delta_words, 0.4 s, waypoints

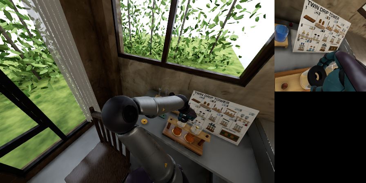R 327 544 388, 0 100 0, 96 0 28, 49, tips 15 14 124, 23 79 125, 6 78 125, -10 43 56, -22 42 51. Base. Camera 1528, 0 62 79, 100 0 0

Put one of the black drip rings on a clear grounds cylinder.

R up 8 tipaway 0 open 9t500494500i500506500m500506500r500500500l500500500 B500500500
